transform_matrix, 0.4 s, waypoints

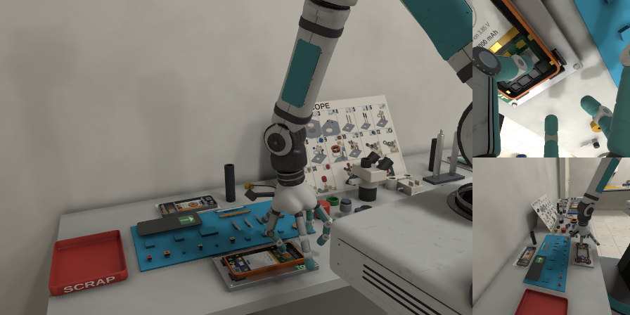R 457 42 39, -2 -14 -99, -14 -98 15, 75, tips 0 -44 146, 111 -36 131, 27 37 147, -27 37 146, -111 -36 131. Base. Camera -198 530 501, 85 -43 -31, -46 -88 -4
matrix: 0.990 -0.136 -0.024 0.457 -0.138 -0.980 -0.145 0.042 -0.004 0.146 -0.989 0.039; gripper: 0.075; thumb: 0.000 -0.044 0.146; index: 0.111 -0.036 0.131; middle: 0.027 0.037 0.147; ring: -0.027 0.037 0.146; little: -0.111 -0.036 0.131
base: 0.000 0.000 0.000

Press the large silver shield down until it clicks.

matrix: 0.990 -0.140 -0.030 0.441 -0.143 -0.975 -0.169 0.042 -0.005 0.171 -0.985 0.050; gripper: 0.077; thumb: 0.000 -0.047 0.147; index: 0.113 -0.037 0.129; little: -0.113 -0.037 0.129
